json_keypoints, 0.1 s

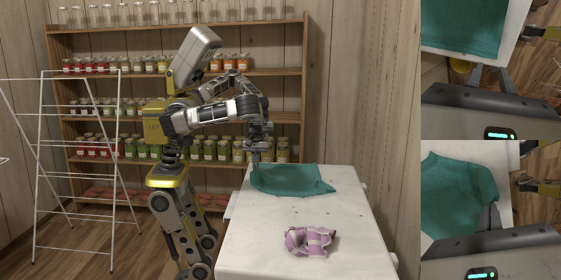R 359 -10 933, 0 0 -100, -100 9 0, 4. L 387 219 961, 1 -1 -100, -100 9 -2, 36. Base. Camera 388 -1528 1535, -14 94 -30, 99 13 -4
{"right": {"points": [359.3, -9.5, 1053.5, 370.4, -10.7, 933.4, 346.9, -8.5, 933.5]}, "left": {"points": [385.4, 219.6, 1081.0, 359.6, 221.3, 960.6, 414.9, 216.4, 961.5]}, "base": [0.0, 0.0, 0.000]}

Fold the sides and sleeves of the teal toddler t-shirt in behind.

{"right": {"points": [359.3, -9.2, 1053.2, 371.2, -10.5, 933.2, 346.2, -8.2, 933.3]}, "left": {"points": [366.8, 218.6, 1038.7, 349.7, 219.6, 917.3, 399.7, 215.1, 920.7]}, "base": [0.1, 0.2, 0.000]}
